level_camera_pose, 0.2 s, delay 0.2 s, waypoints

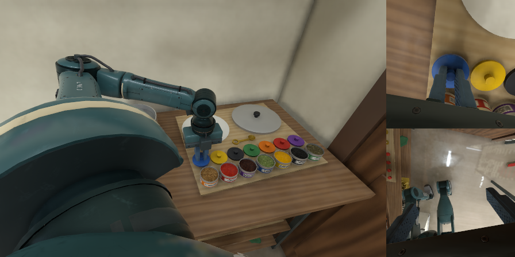R 390 232 -106, 0 100 0, 57 0 -82, 110. L 27 447 382, -1 100 0, 98 1 22, 14. Base. Head 55 40. Camera 483, 0 65 76, 100 0 0
R597558224500600500557500418110 L507612345499600500598501522014 B500500500 E500500

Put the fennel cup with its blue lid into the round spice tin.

R597558223500600500557500418110 L529598345499600500598501522000 E498500
